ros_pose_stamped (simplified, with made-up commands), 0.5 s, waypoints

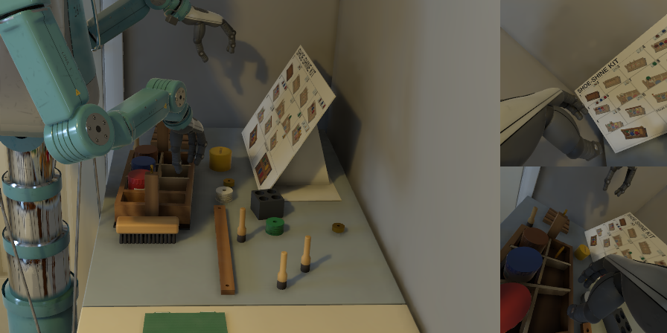R 337 40 97, 0 0 -100, 56 83 0, 44, tips 15 18 124, 24 76 125, 6 77 125. L 415 369 264, 28 9 -96, -91 -28 -30, 55, tips 16 -11 124, 24 -82 125, 6 -81 125. Base. Camera 325 -1510 800, 9 91 -41, 100 -8 5
right_pose: {position: {x: 0.3369, y: 0.0403, z: 0.0974}, orientation: {x: -0.292, y: -0.956, z: -0.002, w: 0.003}}
right_gripper: {position: 0.0436}
right_thumb: {thumb_x: 0.0154, thumb_y: 0.0179, thumb_z: 0.1242}
right_index: {index_x: 0.0238, index_y: 0.0764, index_z: 0.1251}
right_middle: {middle_x: 0.0061, middle_y: 0.0767, middle_z: 0.1251}
left_pose: {position: {x: 0.4146, y: 0.3690, z: 0.2644}, orientation: {x: -0.796, y: 0.586, z: -0.090, w: 0.120}}
left_gripper: {position: 0.0552}
left_thumb: {thumb_x: 0.0156, thumb_y: -0.0114, thumb_z: 0.1244}
left_index: {index_x: 0.0235, index_y: -0.0819, index_z: 0.1255}
left_middle: {middle_x: 0.0059, middle_y: -0.0813, middle_z: 0.1255}
base: {forward: 0.0000, left: 0.0000, turn_left: 0.000}

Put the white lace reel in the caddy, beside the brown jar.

right_pose: {position: {x: 0.4272, y: 0.0504, z: 0.0571}, orientation: {x: -0.257, y: -0.966, z: -0.002, w: -0.001}}
right_gripper: {position: 0.0459}
right_thumb: {thumb_x: 0.0155, thumb_y: 0.0163, thumb_z: 0.1244}
right_index: {index_x: 0.0238, index_y: 0.0774, index_z: 0.1251}
right_middle: {middle_x: 0.0061, middle_y: 0.0777, middle_z: 0.1251}
left_pose: {position: {x: 0.4147, y: 0.3691, z: 0.2643}, orientation: {x: -0.796, y: 0.587, z: -0.090, w: 0.119}}
left_gripper: {position: 0.0551}
left_thumb: {thumb_x: 0.0155, thumb_y: -0.0117, thumb_z: 0.1244}
left_index: {index_x: 0.0235, index_y: -0.0821, index_z: 0.1255}
left_middle: {middle_x: 0.0059, middle_y: -0.0812, middle_z: 0.1255}
base: {forward: -0.0002, left: -0.0002, turn_left: 0.000}
